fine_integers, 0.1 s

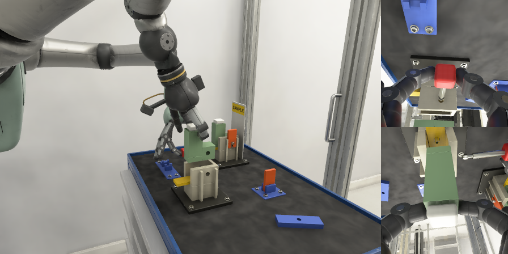R 487 -140 175, 43 2 -90, 13 99 8, 24, tips 0 -23 129, 23 79 145, 0 19 131, -23 78 145. L 518 -12 82, -5 -45 -89, 99 -13 1, 17, tips 0 19 144, 23 -82 144, 0 -16 146, -23 -82 144. Base. Camera 160 -670 370, 48 83 -27, 87 -50 0
48663,-13978,17489,1969,26915,726,2380,0,-2293,12892,2303,7859,14516,0,1858,13059,-2303,7793,14486,51811,-1163,8195,20981,18343,-4928,1748,0,1906,14408,2303,-8216,14359,0,-1612,14579,-2303,-8216,14358,0,0,0

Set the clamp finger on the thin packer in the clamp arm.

48401,-13921,17401,2013,26993,863,891,0,-1010,12209,2303,7822,14533,0,-210,11760,-2303,7800,14479,51786,-1159,8220,20981,18343,-4924,252,0,-253,13436,2303,-8178,14378,0,1572,12873,-2303,-8178,14378,-3,-4,0
